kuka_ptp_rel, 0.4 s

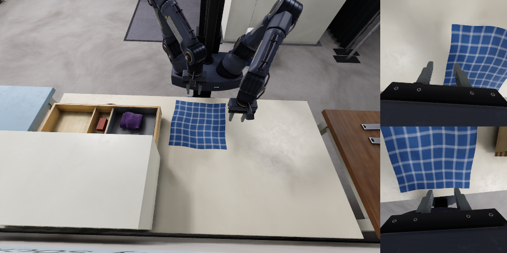R joints -34 18 -5 115 -19 58 41, 353 -84 151, 0 0 -100, -2 -100 0, 46. L joints -16 36 0 84 -21 68 25, 511 120 151, -1 0 -100, -1 -100 0, 46. Torso joints 464. Base. Camera 974 -94 824, -52 0 -85, -4 100 2

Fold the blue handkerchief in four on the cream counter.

R: PTP_REL {A1 -2.52, A2 2.89, A3 0.73, A4 2.46, A5 -0.32, A6 -4.15, A7 5.22}
L: PTP_REL {A1 -7.01, A2 12.88, A3 0.86, A4 -13.27, A5 0.41, A6 2.52, A7 6.40}
